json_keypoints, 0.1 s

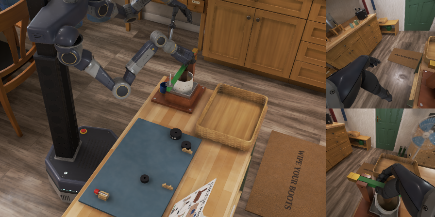R 597 71 237, 15 51 -85, 96 -27 1, 11, tips 16 33 124, 24 59 126, 6 59 125, -10 43 56, -22 42 51. L 524 349 291, 17 -27 -95, -82 -57 1, 96, tips 15 12 123, 21 -106 124, 4 -106 125, -13 -107 122, -28 -104 102. Base. Camera 695 -1633 1450, -9 73 -68, 99 15 3
{"right": {"points": [578.6, 10.0, 338.3, 582.2, 75.6, 236.7, 611.8, 67.3, 237.0], "thumb": [15.6, 33.1, 124.4], "index": [23.6, 58.6, 126.0], "middle": [6.5, 58.9, 125.4], "ring": [-9.8, 42.5, 55.8], "little": [-22.1, 42.2, 50.8]}, "left": {"points": [503.0, 381.5, 404.9, 476.2, 315.8, 292.1, 571.7, 381.6, 290.8], "thumb": [15.0, 12.0, 123.1], "index": [21.1, -105.6, 124.2], "middle": [4.0, -106.2, 125.3], "ring": [-12.6, -106.9, 121.5], "little": [-28.1, -104.4, 102.2]}, "base": [0.0, 0.0, 0.000]}

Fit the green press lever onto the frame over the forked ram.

{"right": {"points": [577.8, 7.5, 333.5, 586.7, 71.6, 232.0, 606.0, 66.2, 232.2], "thumb": [19.6, 53.8, 117.3], "index": [22.2, 47.6, 121.8], "middle": [5.9, 50.9, 121.9], "ring": [-9.9, 42.7, 55.7], "little": [-21.4, 41.4, 51.4]}, "left": {"points": [502.7, 381.2, 405.2, 475.9, 315.7, 292.2, 571.5, 381.4, 291.0]}}
